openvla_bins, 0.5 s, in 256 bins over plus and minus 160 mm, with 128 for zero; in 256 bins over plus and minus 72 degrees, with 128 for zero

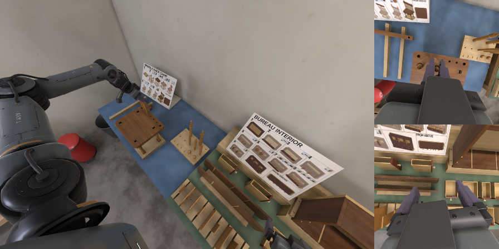R 352 396 471, 45 11 89, 81 38 -45, 94. L -295 -167 848, 27 28 92, 70 60 -39, 14. Base. Head 46 57. Camera 997, 0 -54 -84

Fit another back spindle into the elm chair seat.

128 128 128 128 128 128 255 128 127 127 128 128 128 81 128 128 128 128 128
